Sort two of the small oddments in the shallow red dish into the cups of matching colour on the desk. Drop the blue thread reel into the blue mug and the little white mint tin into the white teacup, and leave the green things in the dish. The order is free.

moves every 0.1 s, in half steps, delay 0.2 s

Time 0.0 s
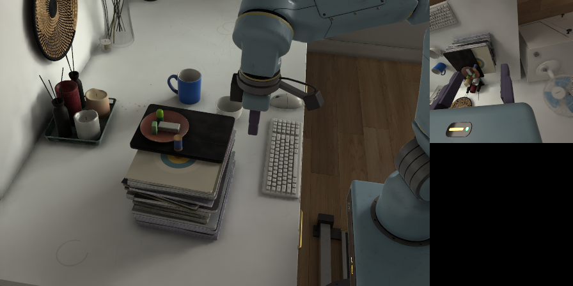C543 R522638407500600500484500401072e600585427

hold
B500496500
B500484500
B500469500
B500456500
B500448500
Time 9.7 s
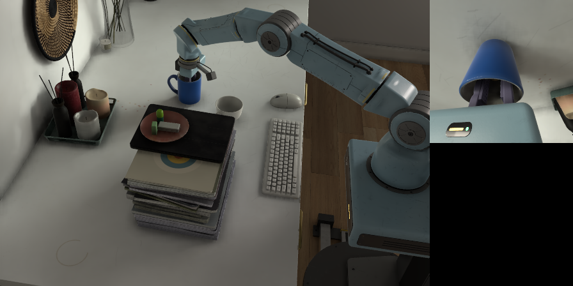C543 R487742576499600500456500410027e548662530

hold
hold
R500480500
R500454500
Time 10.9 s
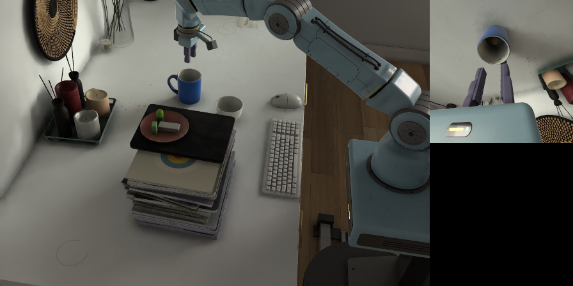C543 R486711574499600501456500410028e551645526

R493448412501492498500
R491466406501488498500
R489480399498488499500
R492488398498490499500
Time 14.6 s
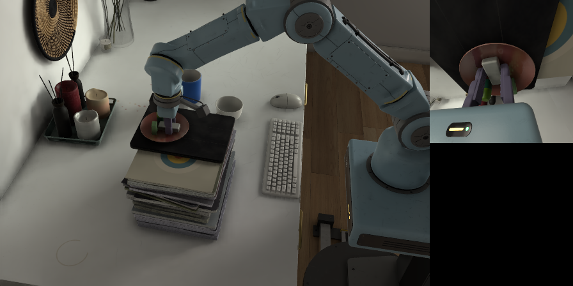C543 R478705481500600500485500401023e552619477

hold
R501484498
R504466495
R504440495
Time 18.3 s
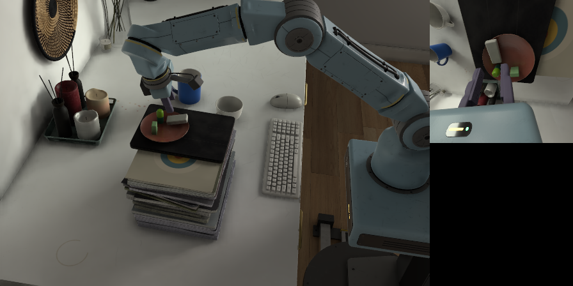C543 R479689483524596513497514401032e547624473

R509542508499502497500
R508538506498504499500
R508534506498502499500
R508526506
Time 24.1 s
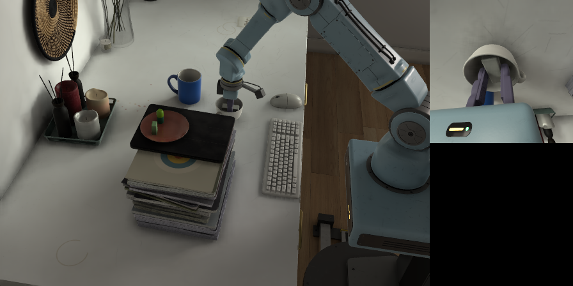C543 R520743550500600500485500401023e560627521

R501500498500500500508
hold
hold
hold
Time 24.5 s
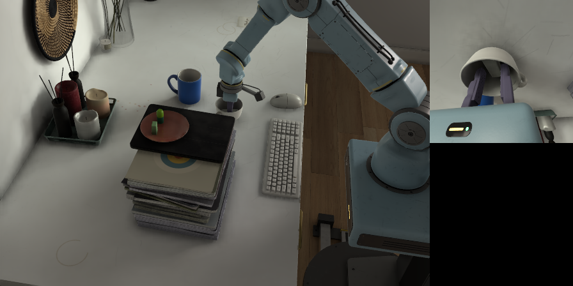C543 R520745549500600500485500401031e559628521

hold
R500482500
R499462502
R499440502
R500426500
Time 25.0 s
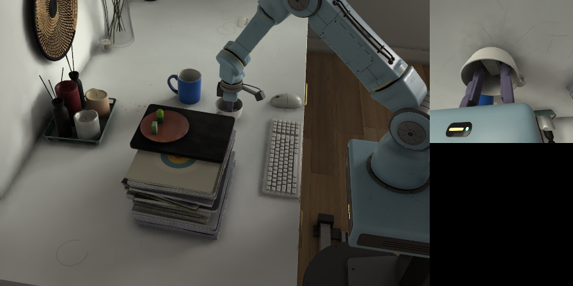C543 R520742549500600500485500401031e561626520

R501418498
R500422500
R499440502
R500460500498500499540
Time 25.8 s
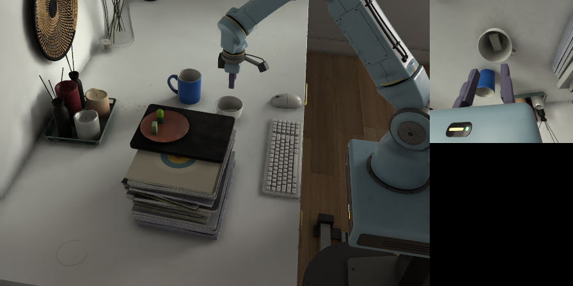C543 R520719549500600500485500401046e569613514

hold
hold
hold
hold
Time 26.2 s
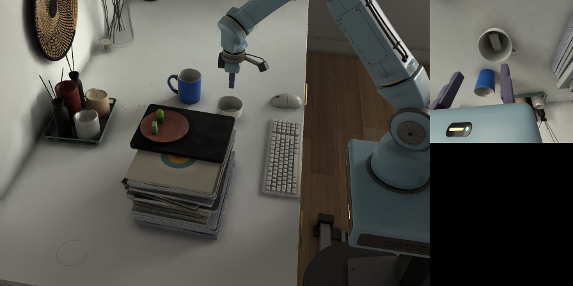C543 R520719549500600500484500401072e569613514

hold
hold
hold
hold
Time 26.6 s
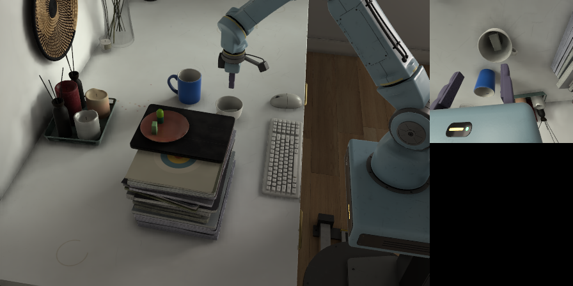C543 R520719549500600500484500401072e569613514

hold
hold
hold
hold
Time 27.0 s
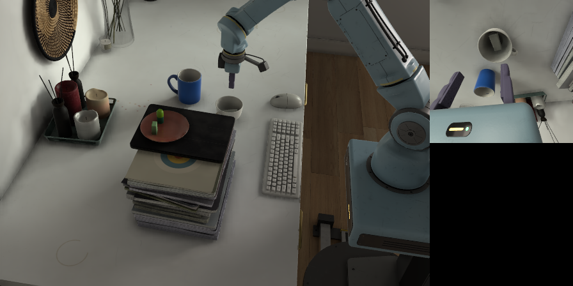C543 R520719549500600500484500401072e569613514

done
